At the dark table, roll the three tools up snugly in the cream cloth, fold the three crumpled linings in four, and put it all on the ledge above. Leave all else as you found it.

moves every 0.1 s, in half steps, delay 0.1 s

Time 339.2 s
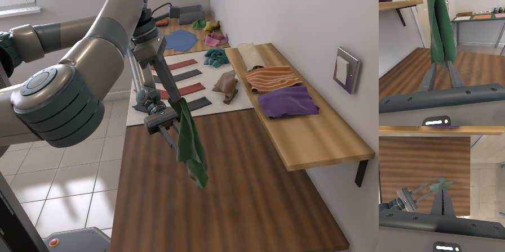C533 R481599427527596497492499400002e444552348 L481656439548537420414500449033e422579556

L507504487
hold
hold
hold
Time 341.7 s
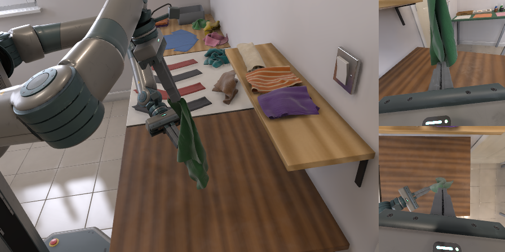C533 R481599427527596497493499400002e444552348 L482656438547538421414500449002e424579554

R485514487502484500500 L483490537513508507500
R483516486502480500500 L478490542517510510500
R483518486500478500500 L478488546519510510500
R483518486500476500500 L478488546519510510500
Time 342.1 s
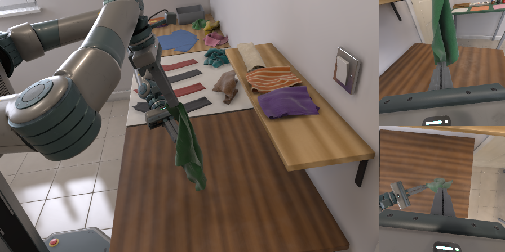C533 R479602425528596501503500400002e443555344 L480655445542546422412501453002e422573557

R483518488500476500500 L476486544519510510500
R481518490500476500500 L476486544519512510500
R481516492500478500500 L476484542521512510500
R480516494500478500500 L476484542521512510500
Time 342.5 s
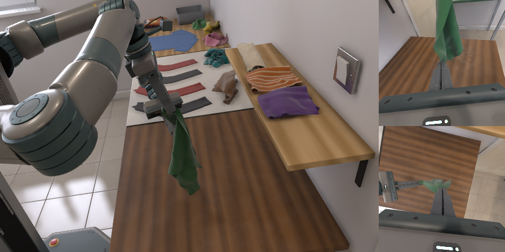C533 R476605423528596505516500401002e442557339 L476654452535557425409501458002e419564560

R480514496500478500500 L476482540521510508500
R480514496500478500500 L474482540521510508500
R480514498500480500500 L475478538522510506500
R478514500500480500500e495510486 L473478536522510506500
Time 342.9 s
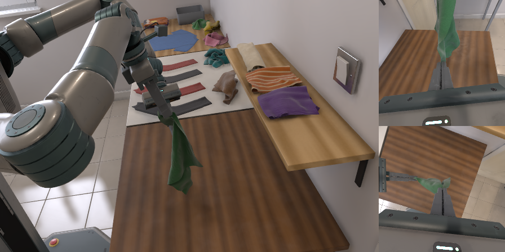C533 R473608423527596508528500404002e441560336 L473651459528567431407501463002e416555562

R478512500500480500500 L473476536522510506500
R478512500500480500500 L473474534521510508500
R480510500500480500500 L473472534521510508500e483468507
R480512500500480500500 L471472532521510508500e483476511
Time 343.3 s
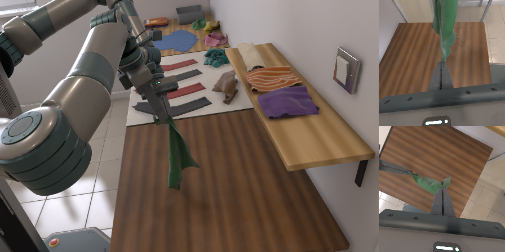C533 R470610423526596511539500408002e440561333 L469647465522575438405501469002e414546561

R480512500500480500500 L473472532522510506500e483484513
R480512500500480500500 L473470532522510506500e485488513
R480510500500480500500 L473470532522510506500e485494515
R480510500500480500500 L473470530522510506500e489498511
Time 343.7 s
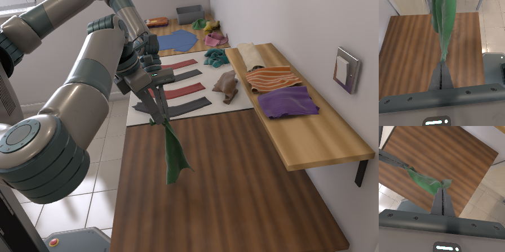C533 R467612423525596514549500413002e439563331 L464643470515583446403501474002e410541563

R480510502500480500500 L475470528522510506500e491500509
R480510502500480500500 L476468526522510506500e493500507
R480510502502480500500 L476468524522510506500e495500506
R480510502502480500500 L476468524522508506500e498496500
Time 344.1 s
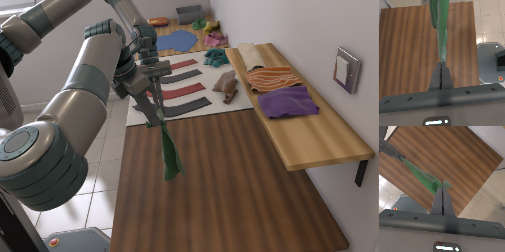C533 R464614423523596516558500419002e439565330 L461638475510589456402501480002e408540565

R480510502500480500500 L476468524524506504500e499482492
R482510504500482500500 L478466522524506504500
R482510504500482500500 L478464520524506504500
R481510506500482500500 L478464520524506504500
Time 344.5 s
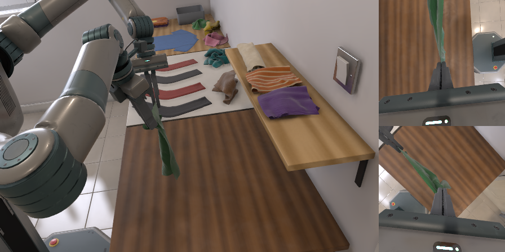C533 R462616424521596519567500426002e438567328 L457633479506594467401501483002e407537565

R479510506500482500500 L478464520524506504500
R479510508500482500500 L478464520524506502500
R481510508500482500500 L478462518524506502500
R481510508500482500500 L478462516524506504500
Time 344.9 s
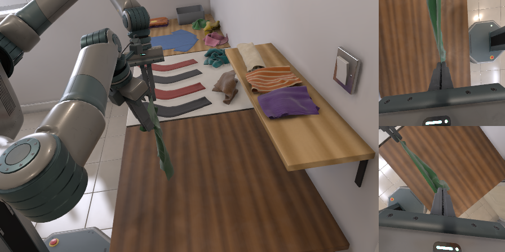C533 R459618425519596521574500433002e438568328 L454627482504598480401501487002e406530561

R483508507500482500500 L481464514522506504500
R485506507500486500500 L485468513518506504500
R488504505500488500500 L487474509514504501500
R490504505500492500500 L489480507510504501500
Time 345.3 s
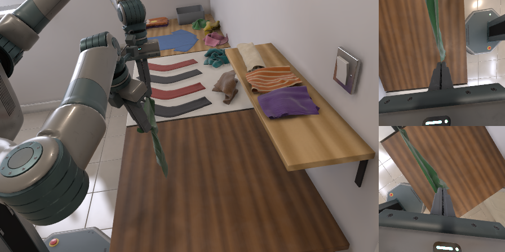C533 R457620426517596523580500440002e438570328 L451622484501600491400500490002e406523556

hold
hold
L498498502502500500500
hold
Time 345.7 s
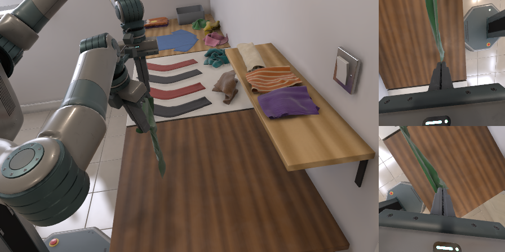C533 R456620427516596523581500442002e438570328 L450620485501600495400500491002e406521554

hold
hold
hold
hold
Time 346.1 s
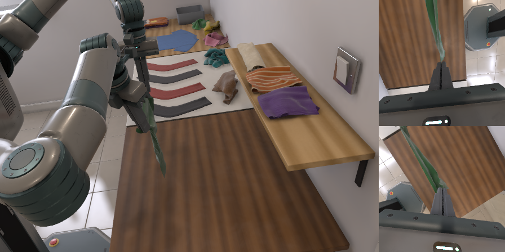C533 R456620427516596523581500442002e438571328 L451620485501600495400500491002e406521554

hold
hold
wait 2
R492500497 L492500499
R484502497 L484502499
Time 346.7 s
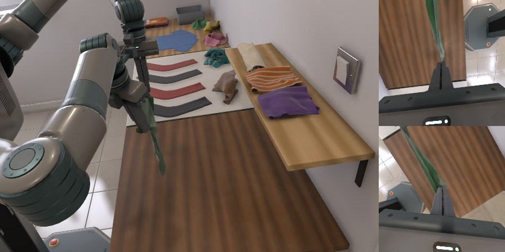C533 R456620427516596523581500442002e438571328 L451620485501600495400500491002e406521554

R474506496498498500500 L474508498e498496500
R466510495 L466512497
R456516494 L456518496e501512510
R450522494 L452522496e504528520
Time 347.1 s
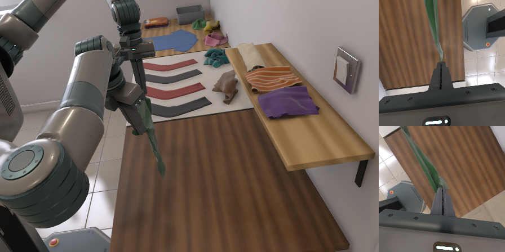C533 R452622426516596523582500442002e438571328 L447622484501600495400501491002e405520554

R446526495 L448526497
R446528495 L446528497
R442532495 L442532495500502502500
R440536493 L440536495
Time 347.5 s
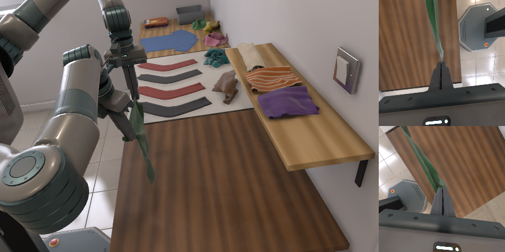C533 R444626426516596523582500442002e438573327 L439626484501600495400501491002e405523557

R442538493e502516500 L442538495
R450538494e502518502 L448538497e511528509
R468532497 L466532499e513534511
R486526499498498502500 L488524501e515538513
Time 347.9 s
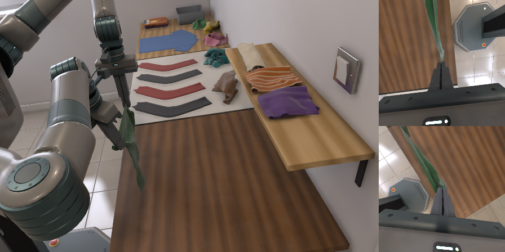C533 R435632425516596523582500442002e438576326 L430632483500600495400500492002e406525558

R512518501 L514518501
R536514503 L536514503
R556510503 L556512505
R568508504 L566510506
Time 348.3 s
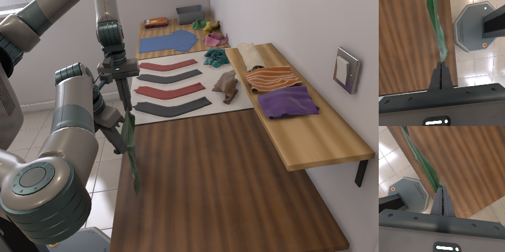C533 R437636425515596522582500443002e438579327 L432636483500600495400499492002e408530559

R572508504 L570508506
R570510504500500498500 L568508508
R566510506 L566510508e519518488
R562510506 L562512508e519518486
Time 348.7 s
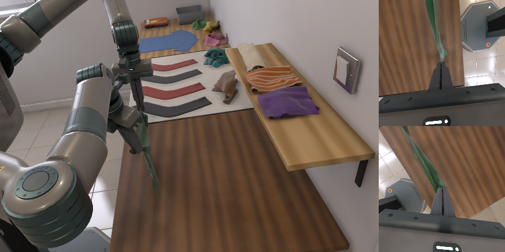C533 R449638426515596522582500443002e438580327 L444638484500600495400499492002e411534558

R560510505 L560512505e519516486
R560512503 L558512505
R560514503 L558514505
R558516503 L556516505
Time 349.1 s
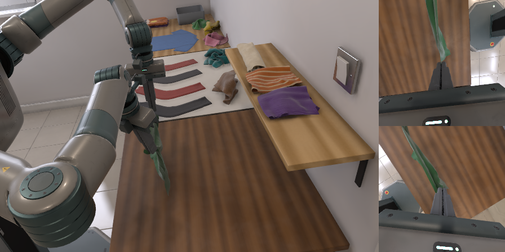C533 R458640427515596522582500443002e438582328 L454640485500600495400499492002e414537556

R556520503e505508510 L554518505
R554522503 L552522505
R554526503 L550526504
R552528503 L548530504
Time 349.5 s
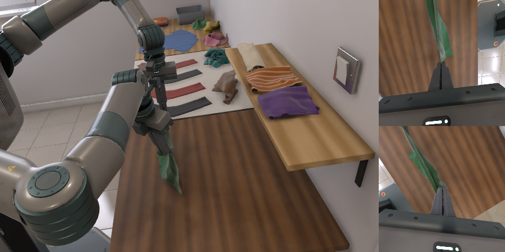C533 R467643428515596522582500443002e439583329 L463643486500600495400499492002e418541553

R550532504 L548532506
R550534504 L548534506
R548536502 L546536504
R548538502 L544538504
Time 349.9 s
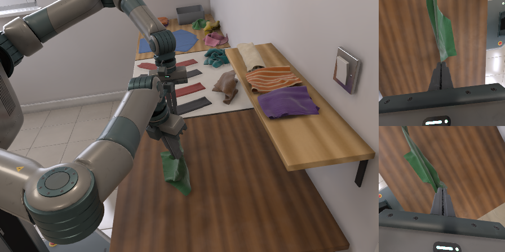C533 R475648428515596522582500443002e440586332 L470648486500600495400499492002e421546551

R546538502 L544536504e522534476
R546538502 L544538504e522536476
R546538502 L544538504e522536474
R544538502 L542538504
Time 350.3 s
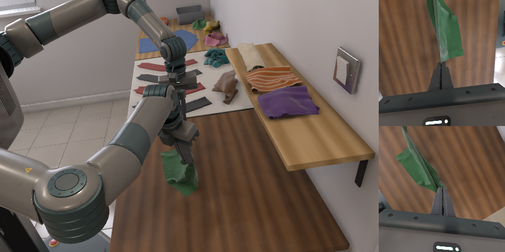C533 R483655429515596522582500443002e441590335 L479655487500600495400499492002e425551547

R540534502 L538534505
R534530501 L532530505
R528522501 L524522504
R520516500 L516516501
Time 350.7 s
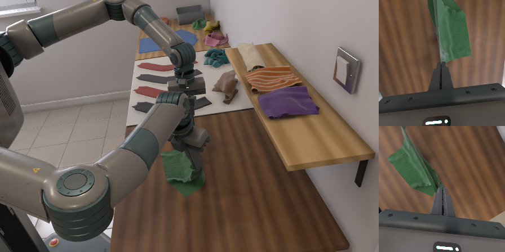C533 R490661430515596522582500443002e441593338 L485661488500600495400499492002e428557544

L508510501
R504504500
R500500500
hold
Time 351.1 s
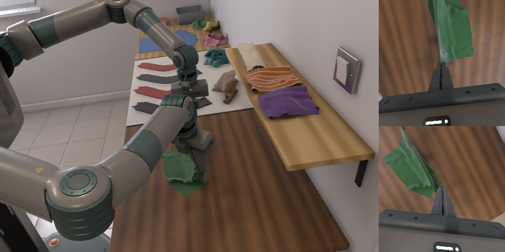C533 R492663430516596522582500443002e442594339 L487663488500600495400500492002e429559543

hold
R494490499498502500500 L494490501
R490482499496504502500 L490482501
R484470499494506503500 L484470501
R478462498491508507500 L478460500
R470452499489510509500 L470450499
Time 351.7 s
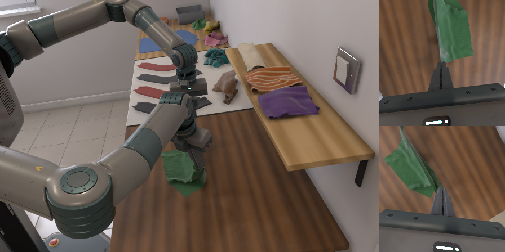C533 R491661430515597521581500441002e442593339 L486662488500600495400500492002e428558543

R464444499487512511500 L464444499
R458440498487514511500 L460440496
R456440498487514511500 L456440496498498500500e480458516
R454442498487514513500 L454440496
